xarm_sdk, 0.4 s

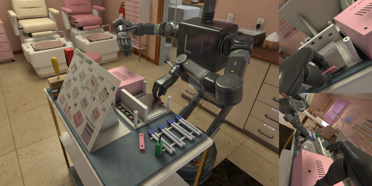R 391 -239 203, 18 38 -91, 38 82 42, 96, tips 15 -12 123, 21 106 124, 4 106 125, -13 107 122, -28 104 102. L 394 27 50, 24 -7 -97, -97 0 -24, 1, tips 15 -35 124, 22 -51 123, 5 -51 123, -10 -43 56, -22 -42 51. Base. Camera 979 609 577, -53 -66 -53, -79 62 2
right.set_servo_cartesian([390.8, -238.8, 203.0, 155.0, -0.1, 155.1])
right.set_gripper_position(850)
right.move_thumb(15.0, -12.1, 123.1)
right.move_index(21.1, 105.7, 124.2)
right.move_middle(4.0, 106.4, 125.3)
right.move_ring(-12.5, 106.7, 121.6)
right.move_little(-28.1, 104.4, 102.2)
left.set_servo_cartesian([394.1, 27.1, 50.2, -166.1, -4.1, -90.8])
left.set_gripper_position(12)
left.move_thumb(14.7, -34.8, 124.1)
left.move_index(21.7, -51.0, 123.4)
left.move_middle(5.2, -51.4, 123.0)
left.move_ring(-10.2, -43.2, 55.7)
left.move_little(-21.9, -41.8, 51.2)
base.move(0.0, 0.0, 0.0)

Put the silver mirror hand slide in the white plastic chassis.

right.set_servo_cartesian([390.9, -239.1, 203.0, 155.0, -0.2, 155.1])
right.move_thumb(14.9, -12.0, 123.1)
right.move_index(21.1, 105.6, 124.3)
right.move_ring(-12.6, 106.7, 121.6)
right.move_little(-28.2, 104.3, 102.2)
left.set_servo_cartesian([395.7, 32.6, 42.7, -166.2, -4.5, -90.5])
left.set_gripper_position(0)
left.move_thumb(16.2, -53.7, 117.2)
left.move_index(20.1, -40.1, 118.0)
left.move_middle(5.3, -44.3, 119.4)
left.move_ring(-10.3, -43.5, 55.4)
left.move_little(-21.2, -41.0, 52.1)
base.move(0.0, 0.1, 0.0)
